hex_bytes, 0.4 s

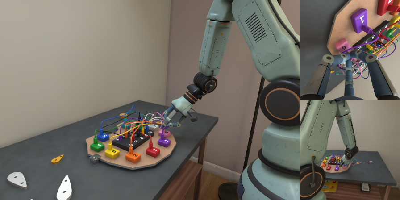R 77 314 716, -62 79 0, -79 -62 1, 2, tips 0 -6 144, 10 2 144, -10 2 144. Base. Camera 1143, 1 27 96, 100 -3 0

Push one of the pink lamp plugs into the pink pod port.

7E87AB86F7F77FB7FCD7A800800800800800800800800800800800800
